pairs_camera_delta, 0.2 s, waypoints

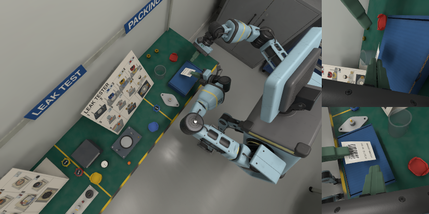R 203 -304 985, -50 59 63, -69 -72 13, 0. L 202 -211 975, -71 -41 57, 33 52 79, 0. Base. Camera 1003, 6 -25 -97

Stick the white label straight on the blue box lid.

R: position x=+0 y=+0 z=+0 | L: position x=+0 y=+7 z=+11 rotation rx=-0.1 ry=-0.6 rz=-0.4 grip=-1 | base forward=+0 left=+0 turn_left=+0.0
